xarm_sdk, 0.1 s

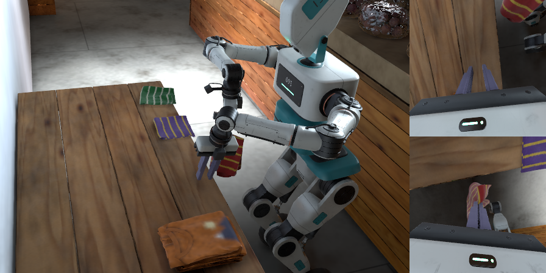R 392 19 912, 0 0 -100, -34 -94 0, 2. L 558 243 911, 14 -24 -96, -99 0 -14, 28. Base. Camera 1015 1431 1864, -30 -79 -53, -95 32 6
right.set_servo_cartesian([392.4, 19.5, 911.7, 180.0, 0.1, -19.6])
right.set_gripper_position(14)
left.set_servo_cartesian([557.8, 242.6, 911.2, -171.7, -13.7, -92.1])
left.set_gripper_position(187)
base.move(0.0, 0.0, 0.0)

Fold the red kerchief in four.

right.set_servo_cartesian([392.7, 26.2, 912.1, 180.0, 0.1, -13.1])
right.set_gripper_position(32)
left.set_servo_cartesian([557.9, 242.5, 911.4, -171.7, -13.7, -92.1])
base.move(-0.1, 0.0, 0.0)
